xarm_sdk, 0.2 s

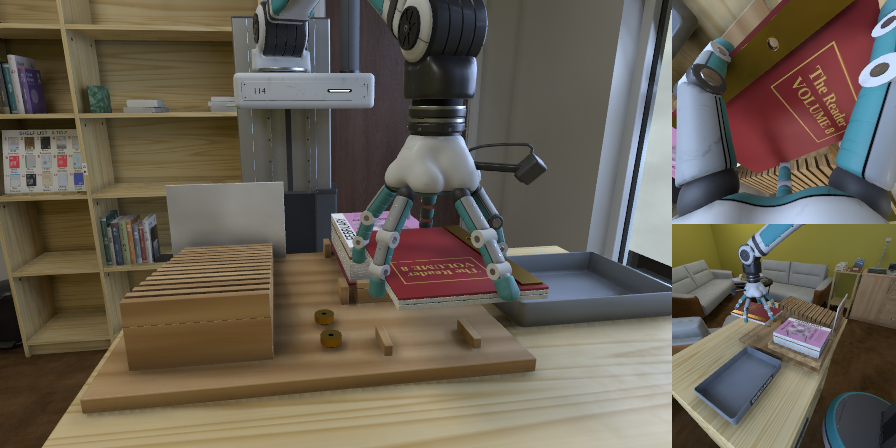R 752 171 125, -1 -1 -100, 4 -100 0, 157, tips 0 -88 147, 113 -36 129, 49 70 148, -49 70 147, -112 -36 130. Base. Camera 1215 17 303, -96 10 -26, 10 99 -1
arm.set_servo_cartesian([752.0, 170.5, 125.0, 179.7, 0.7, 2.2])
arm.set_gripper_position(844)
arm.move_thumb(0.0, -88.0, 146.5)
arm.move_index(112.6, -36.3, 129.1)
arm.move_middle(48.6, 70.5, 147.5)
arm.move_ring(-48.9, 70.5, 147.4)
arm.move_little(-112.2, -36.1, 129.5)
base.move(0.0, 0.0, 0.0)

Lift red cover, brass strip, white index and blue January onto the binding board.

arm.set_servo_cartesian([753.8, 170.3, 89.7, 180.0, 0.1, 2.3])
arm.set_gripper_position(764)
arm.move_thumb(0.0, -33.9, 148.6)
arm.move_index(106.8, -34.9, 134.0)
arm.move_middle(41.6, 28.5, 151.5)
arm.move_ring(-42.7, 28.5, 151.4)
arm.move_little(-106.7, -35.0, 134.2)
base.move(0.0, 0.2, 0.0)
